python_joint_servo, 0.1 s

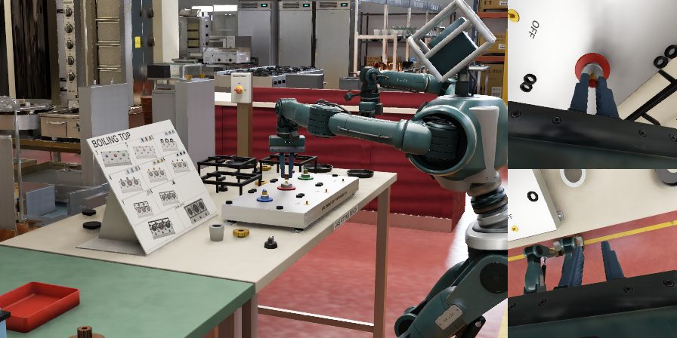R joints 140 71 -124 110 -72 98 36, 384 -362 1010, -1 -1 -100, 0 -100 1, 27. L joints 97 4 -95 58 -81 90 167, 552 -1 924, 0 0 -100, 92 40 0, 12. Torso joints 315. Base. Camera -252 2116 1362, 39 -90 -18, -92 -40 0
right.servo_j([2.440, 1.239, -2.170, 1.921, -1.254, 1.718, 0.625])
right.gripper.move(0.027)
left.servo_j([1.699, 0.065, -1.657, 1.006, -1.419, 1.570, 2.918])
left.gripper.move(0.012)
torso.move(0.315)
base.move(0.000, 0.000, 0.000)

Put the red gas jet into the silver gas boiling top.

left.servo_j([1.693, 0.072, -1.662, 1.021, -1.423, 1.561, 2.948])
left.gripper.move(0.008)
